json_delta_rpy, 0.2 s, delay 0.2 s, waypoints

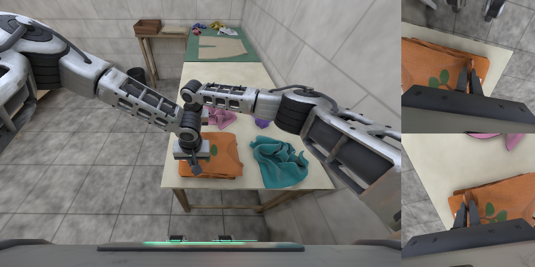R 481 26 872, 0 0 -100, -1 -100 0, 7. L 336 28 871, 0 -1 -100, 0 100 -1, 7. Base. Head 0 52. Camera 115 0 1334, 62 0 -79, 0 -100 0

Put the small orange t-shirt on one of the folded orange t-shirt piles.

{"right": {"position": {"x": -0.3, "y": 30.5, "z": -20.6}, "rotation": {"roll": 0.3, "pitch": 0.0, "yaw": 0.5}, "grip": 0.04}, "left": {"position": {"x": -1.8, "y": 30.3, "z": -20.6}, "rotation": {"roll": 0.5, "pitch": -0.3, "yaw": -0.6}, "grip": 0.04}, "head": {"pan": -0.2, "tilt": -0.1}}
